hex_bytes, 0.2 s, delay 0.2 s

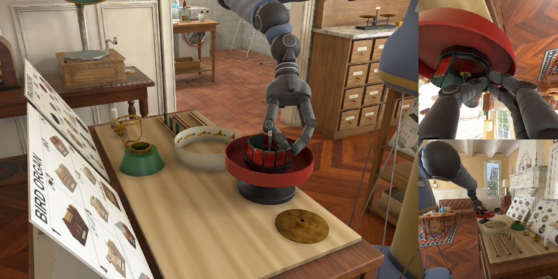R 192 359 748, -3 73 -69, 100 -1 -5, 1, tips 0 -12 177, 15 12 178, -15 11 178. Camera 493, 0 42 91, 100 0 0

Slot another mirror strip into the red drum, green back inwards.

800800800800800800E528007C680680083B80B80083D808
